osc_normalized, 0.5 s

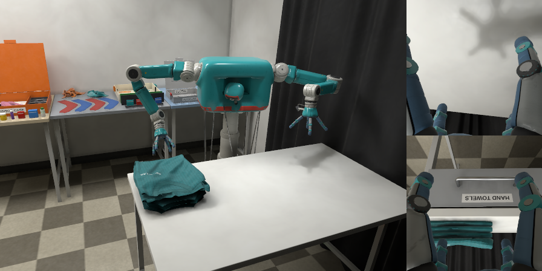R 136 -439 839, 63 13 -76, 38 80 46, 126, tips 0 -73 123, 73 0 123, 0 73 123, -73 0 123. L 356 348 1028, 13 2 -99, -91 39 -11, 126, tips 0 73 123, 96 0 109, 0 -73 123, -90 0 114. Base. Camera 1773 -472 1615, -91 15 -39, 15 99 3

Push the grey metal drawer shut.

done
